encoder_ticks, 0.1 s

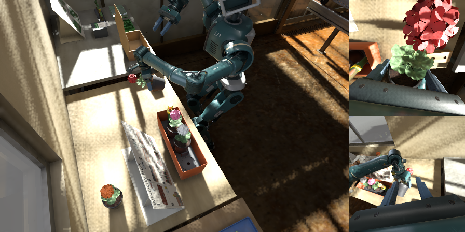R joints 140 24 -105 111 -92 43 61, 446 69 461, 63 55 -55, 66 -75 0, 46. L joints 94 37 -88 80 -79 98 47, 510 194 219, -15 -7 -99, 5 -100 6, 88. Torso joints 405. Base. Camera 504 1056 1045, -11 -59 -80, -99 11 5
3644,2318,855,3314,1001,2536,2742,46,3120,2467,1043,2958,1153,3164,2579,88,405,0,0,2048

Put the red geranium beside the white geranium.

3644,2318,855,3314,1001,2537,2744,46,3168,2529,1072,3011,1164,3196,2560,78,405,0,0,2048
